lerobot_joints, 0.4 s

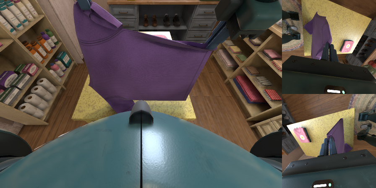R joints 130 55 -96 126 -74 92 -19, 376 -194 1122, 34 -1 -94, -94 -1 -34, 5. L joints 141 36 -98 107 -63 93 -21, 393 122 1207, 33 1 -94, 94 -1 33, 4. Torso joints 365. Base. Head 0 56. Camera 100 0 1281, 56 0 -83, 0 -100 0
{"right_j1.pos": 130.0, "right_j2.pos": 54.5, "right_j3.pos": -96.0, "right_j4.pos": 125.8, "right_j5.pos": -74.4, "right_j6.pos": 92.1, "right_j7.pos": -19.5, "right_grip.pos": 4, "left_j1.pos": 140.7, "left_j2.pos": 36.1, "left_j3.pos": -98.4, "left_j4.pos": 107.0, "left_j5.pos": -63.0, "left_j6.pos": 93.1, "left_j7.pos": -20.9, "left_grip.pos": 4, "t1.pos": 365.0, "forward.pos": 0.0, "left.pos": 0.0, "turn_left.pos": 0.0, "pan.pos": 0.1, "tilt.pos": 56.1}

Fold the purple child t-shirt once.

{"right_j1.pos": 126.5, "right_j2.pos": 53.1, "right_j3.pos": -97.8, "right_j4.pos": 122.4, "right_j5.pos": -77.4, "right_j6.pos": 90.2, "right_j7.pos": -21.9, "right_grip.pos": 6, "left_j1.pos": 137.9, "left_j2.pos": 34.9, "left_j3.pos": -101.1, "left_j4.pos": 104.2, "left_j5.pos": -65.1, "left_j6.pos": 90.8, "left_j7.pos": -23.5, "left_grip.pos": 6, "t1.pos": 365.2, "forward.pos": 0.0, "left.pos": 0.0, "turn_left.pos": 0.0, "pan.pos": 0.1, "tilt.pos": 56.1}
